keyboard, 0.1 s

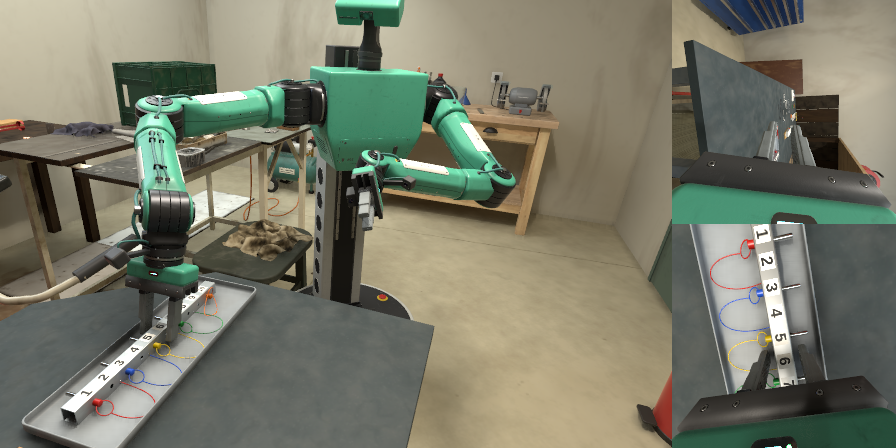R -285 476 597, -8 96 -26, -96 0 28, 42. L 75 322 770, -9 21 -97, -29 -94 -17, 22. Camera 501, 2 40 92, 100 -5 0

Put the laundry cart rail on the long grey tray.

R> r16 w1
